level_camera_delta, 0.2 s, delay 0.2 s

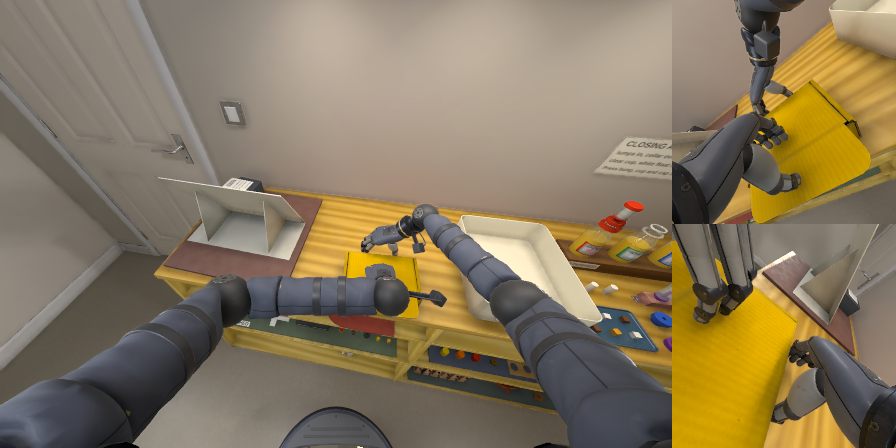R 152 657 485, 0 100 0, -98 0 18, 83, tips 15 -2 125, 21 95 125, 4 96 125, -12 96 122, -27 97 106. L 132 604 323, 0 100 5, -12 5 -99, 55, tips 15 -12 125, 21 -81 126, 4 -81 125, -13 -82 122, -28 -83 109. Base. Head 0 46. Camera 1543, 0 72 70, 100 0 0

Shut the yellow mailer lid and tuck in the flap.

R500500500500500500499t500500500i500500500m500500500r500500500l500500500 L499517498528500497491t501491499i500505500m500503500r500501500l500501500 B500500500
